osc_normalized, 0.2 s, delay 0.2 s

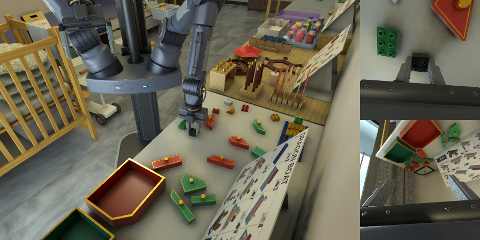R 494 -52 437, 63 12 -77, -19 98 0, 110. L 403 255 20, 0 0 -100, 47 88 0, 30. Base. Camera 1154 158 692, -78 4 -63, 8 100 -3

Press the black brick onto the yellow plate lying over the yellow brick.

[0.000, 0.000, 0.000, 0.000, 0.000, 0.000, -1.00, 0.020, 0.081, 0.189, 0.000, -0.001, -0.012, 0.99, 0.000, 0.000, 0.000]
